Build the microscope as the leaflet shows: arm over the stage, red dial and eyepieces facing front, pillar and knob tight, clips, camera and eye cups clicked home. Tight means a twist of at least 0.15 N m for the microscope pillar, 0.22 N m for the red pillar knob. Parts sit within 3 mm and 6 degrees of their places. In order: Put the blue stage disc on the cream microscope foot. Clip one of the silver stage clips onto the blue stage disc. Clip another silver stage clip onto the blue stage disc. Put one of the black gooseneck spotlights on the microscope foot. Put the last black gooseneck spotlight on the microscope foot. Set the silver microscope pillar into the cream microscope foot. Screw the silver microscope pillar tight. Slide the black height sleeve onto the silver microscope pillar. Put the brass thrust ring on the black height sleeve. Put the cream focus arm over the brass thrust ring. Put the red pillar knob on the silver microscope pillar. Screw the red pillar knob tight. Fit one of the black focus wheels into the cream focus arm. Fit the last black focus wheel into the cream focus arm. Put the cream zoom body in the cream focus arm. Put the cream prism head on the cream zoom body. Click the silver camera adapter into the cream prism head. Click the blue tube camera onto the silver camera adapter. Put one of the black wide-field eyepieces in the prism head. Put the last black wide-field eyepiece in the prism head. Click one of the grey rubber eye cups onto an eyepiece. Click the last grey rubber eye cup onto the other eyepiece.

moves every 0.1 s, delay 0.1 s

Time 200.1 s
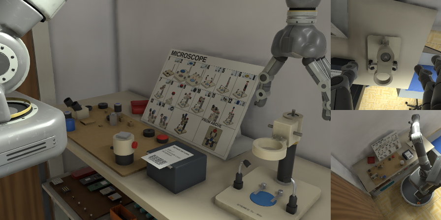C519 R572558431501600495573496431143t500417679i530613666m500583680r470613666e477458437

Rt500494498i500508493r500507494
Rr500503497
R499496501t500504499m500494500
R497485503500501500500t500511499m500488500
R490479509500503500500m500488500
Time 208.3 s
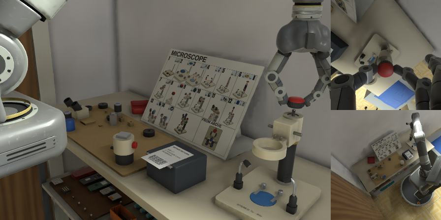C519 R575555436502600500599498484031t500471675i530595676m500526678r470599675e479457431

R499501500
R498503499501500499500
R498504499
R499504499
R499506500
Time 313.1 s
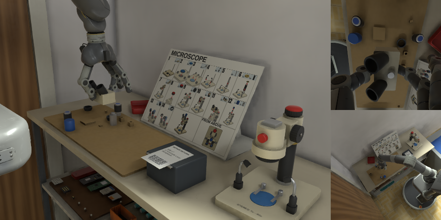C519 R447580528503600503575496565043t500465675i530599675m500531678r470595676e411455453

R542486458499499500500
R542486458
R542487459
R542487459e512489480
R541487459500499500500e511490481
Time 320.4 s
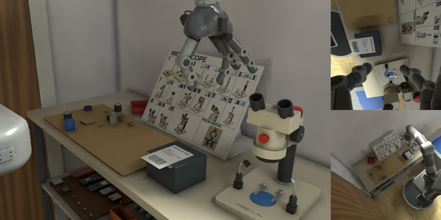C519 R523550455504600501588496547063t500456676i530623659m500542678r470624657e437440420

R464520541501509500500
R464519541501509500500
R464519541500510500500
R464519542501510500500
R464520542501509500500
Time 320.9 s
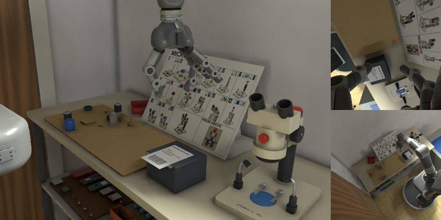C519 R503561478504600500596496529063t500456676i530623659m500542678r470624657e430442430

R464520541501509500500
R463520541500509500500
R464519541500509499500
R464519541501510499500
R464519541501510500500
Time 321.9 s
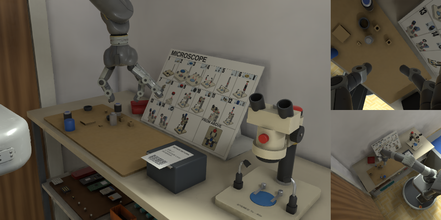C519 R463583524505600499600495492063t500456676i530623659m500542678r470624657e412459457

R479520524501505500500
R488520515501503500500
R494515507
R498507502
hold
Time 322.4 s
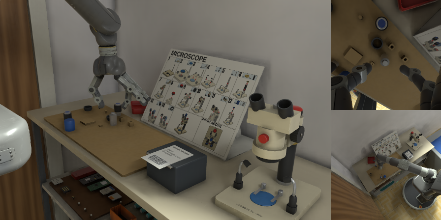C519 R452594536505600498598495483063t500456676i530623659m500542678r470624657e408469466

hold
hold
R500509500t500508500i500502498m500491500
R501517500t500502500m500496499r500500501
R501520500t500513498i500499500m500481496r500497503
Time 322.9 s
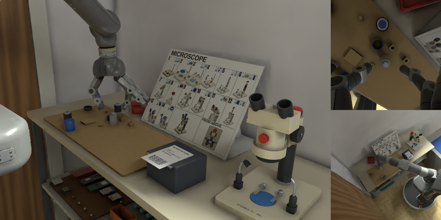C519 R452595536505600499598495483060t500457676i530623659m500541678r470624657e408470467

R501517500t500505500i500502498m500495500r500500501
R500514500m500497501
R500512500t500503501m500501502
R500507500t500510498i500503498m500484496r500497502
Rt500502500i500504496m500499500r500501500
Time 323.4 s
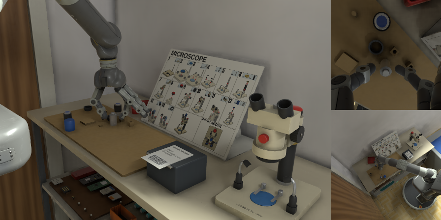C519 R453605536505600499598495483043t500465675i530621661m500531678r470624657e409475470

Rt500507498i500502498m500490497r500499501
Rt500498501i500503497m500508502r500502498
Rt500501501m500499501r500501499
Rt500502501m500499502
Rt500503501m500497501
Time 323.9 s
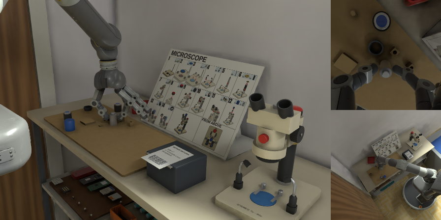C519 R453605536505600499598495483032t500470675i530624657m500526677r470624658e409475470

Rt500504500m500496500
Rt500504500m500495500
Rt500505500m500495500
Rm500501500
Rt500502499i500499501m500495498r500500501
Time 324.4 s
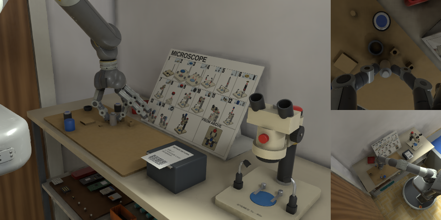C519 R453605536505600499598495483023t500475676i530625657m500521678r470624657e409475470

Rt500508497i500494505m500486494r500495504
Rt500513495i500493506m500477490r500493506
Rt500514495i500492506m500477491r500492506
Rt500514495i500492506r500492506
Ri500492506r500492506
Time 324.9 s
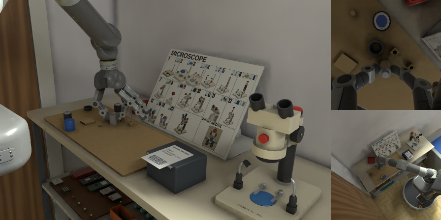C519 R453605536505600499598495483020t500476675i530618662m500519677r470618662e409475470

Ri500492505r500492505
Ri500492505r500492505
R500498500i500492505r500492505
R501489498i500492505r500492505
R504480495500499500500i500492505r500492505
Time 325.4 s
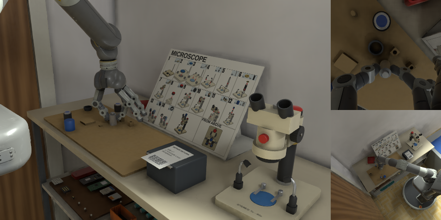C519 R453605536505600499598495483019t500476675i530606670m500519677r470606670e409475470

R514475484500496500500i500492504r500492504
R526474472500494500500
R533474464500492500500
R535476461500491500500i500498501r500498501
R536477460499491500500
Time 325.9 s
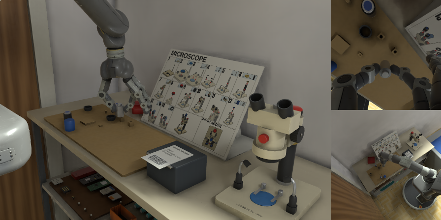C519 R463592525505600500600495491019t500476675i530596676m500519677r470596676e414463461

R536476460499491500500
R535476460499490500500
R535476460499490501500
R535477461499491501500
R536477461499492500500
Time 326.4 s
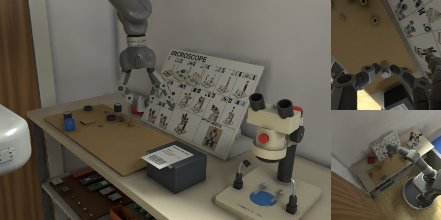C519 R482579503504600501599495510019t500476675i530595676m500519677r470595676e424451445

R535476461499491500500
R536476461500491500500
R536477461500491500500
R535477460499491500500
R535476460499491500500
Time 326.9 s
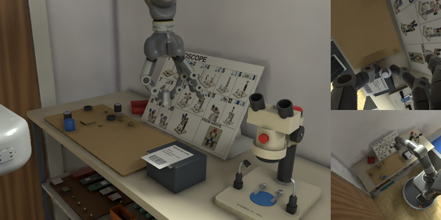C519 R502566481504600502596495528019t500476675i530595676m500519677r470595676e431443431

R536476461500491500500
R536477461500491500500
R536477461499491500500e510498489
R535476461499491500500
R535477461500491500500
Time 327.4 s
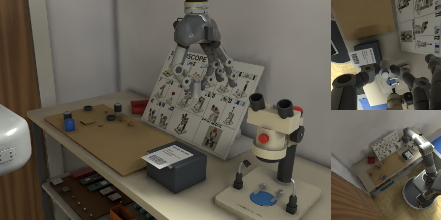C519 R521553459504600503589495544019t500476675i530595676m500519677r470595676e437441421

R536477460500491499500
R536477461499491499500
R535476461499491500500
R535477461500491500500
R536479460500491500500
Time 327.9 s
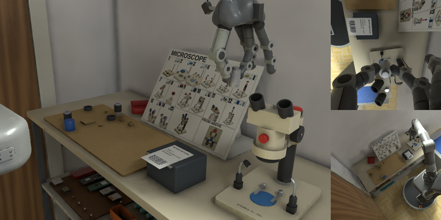C519 R541539437504600503580495560019t500476675i530595676m500519677r470595676e446442414

R535483462500491500500
R528502469500493499500
R519520478500495499500
R510526489
R503522497
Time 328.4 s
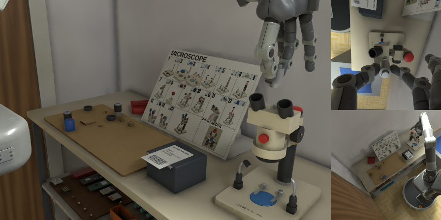C519 R557537419503600504570495571019t500476675i530595676m500519677r470595676e458448410

R499513501
hold
hold
hold
R500500500
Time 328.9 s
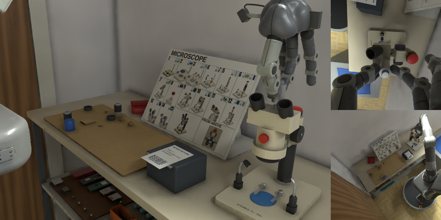C519 R558543418504600504570495571019t500476675i530595676m500519677r470595676e460449410

R500502501498499501500
R500504501497499501500
R501504502498500501500
R500504501
R500505500
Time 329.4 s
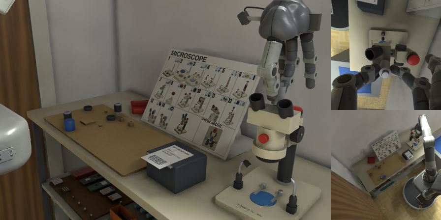C519 R558545419502600501570498572019t500476675i530595676m500519677r470595676e461450411

R500505500
R500505499
R500506500
R500507500
R500508500
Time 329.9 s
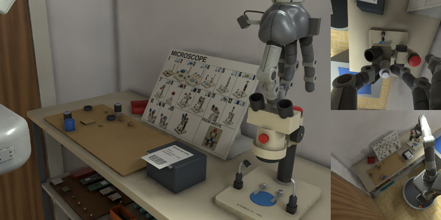C519 R558547418502600501570498572019t500476675i530595676m500519677r470595676e462451411

hold
R501500500m500480492
hold
R500501500
hold
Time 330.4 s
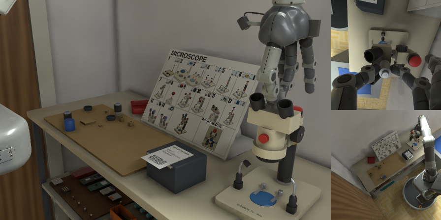C519 R558547419502600501570498572019t500476675i530595676m500519677r470595676e462451411

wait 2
Rm500481493
Rt500507498m500490497
Rt500499500m500500501
Rt500498500m500501500
Rt500497500m500503500
Rt500497500m500503499
Rt500493500i500510495m500509500r500510495
Rt500494500i500517491r500517491
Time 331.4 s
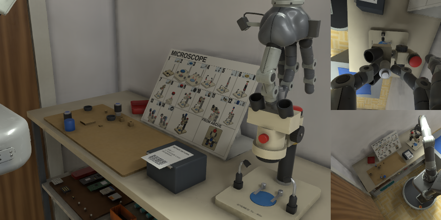C519 R558548419502600501570498572027t500472676i530595676m500522677r470595676e462451412

Rt500497500i500517490r500517490
Rt500499500i500516489r500516489
Ri500513490r500513490
R500490500i500511492r500511492
R500475500
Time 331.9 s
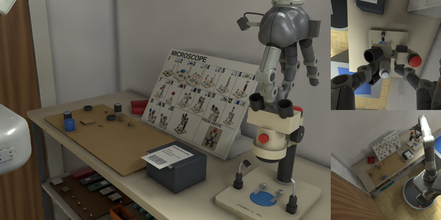C519 R558547419502600501570498572038t500468676i530620661m500530678r470620661e462451412

R489474507i500503497r500503497
R473485519
R461499530i500502498r500503497
R456511533500499500500i500503497
R454517533
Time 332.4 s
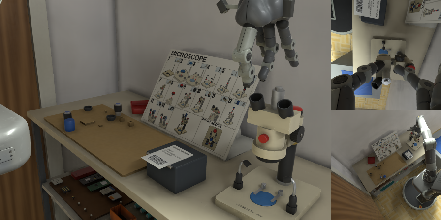C519 R545540428503600501569497572039t500468676i530621660m500530678r470621660e452444411

R453518534i500505496
R453518535500499501500
R454518534i500504497
R454518534500499500500i500501499
R453517534
